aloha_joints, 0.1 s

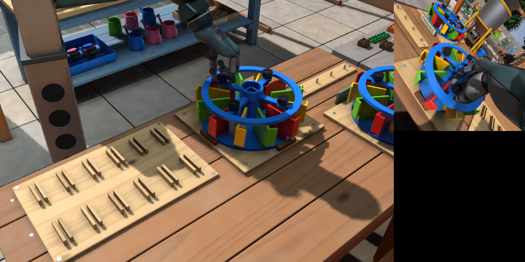R joints 55 39 134 -30 0, 321 -349 105, 0 0 -100, 57 -82 0, 4, tips -1 32 124, 30 58 125, 6 45 75. Torso joints 724. Base. Camera -53 -1188 680, 26 72 -64, 94 -34 0
[0.963, 0.676, 2.339, -0.515, -0.006, 0.04, -0.001, 0.032, 0.124, 0.030, 0.058, 0.125, 0.006, 0.045, 0.075, 0.724, 0.000, 0.000, 0.000]

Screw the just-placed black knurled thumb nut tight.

[0.963, 0.676, 2.338, -0.515, -0.006, 0.00, 0.012, 0.041, 0.123, 0.023, 0.047, 0.122, 0.006, 0.044, 0.076, 0.724, 0.000, 0.000, 0.000]
